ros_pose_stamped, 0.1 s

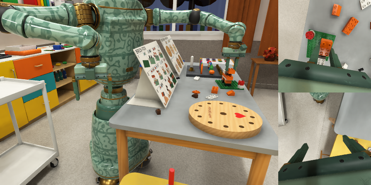R 334 -388 851, -1 0 -100, 68 74 0, 110. L 612 366 853, -1 0 -100, -86 -51 0, 30. Base. Camera 896 -775 1110, -61 71 -35, 76 65 -1
right_pose: {position: {x: 0.3341, y: -0.3877, z: 0.8514}, orientation: {x: -0.364, y: -0.932, z: 0.000, w: 0.004}}
right_gripper: {position: 0.1100}
left_pose: {position: {x: 0.6125, y: 0.3656, z: 0.8534}, orientation: {x: 0.868, y: -0.496, z: -0.003, w: 0.000}}
left_gripper: {position: 0.0303}
base: {forward: 0.0000, left: 0.0000, turn_left: 0.000}

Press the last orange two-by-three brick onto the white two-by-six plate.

left_pose: {position: {x: 0.6128, y: 0.3655, z: 0.8525}, orientation: {x: 0.868, y: -0.496, z: -0.003, w: 0.000}}
left_gripper: {position: 0.0000}
base: {forward: -0.0001, left: 0.0002, turn_left: 0.000}
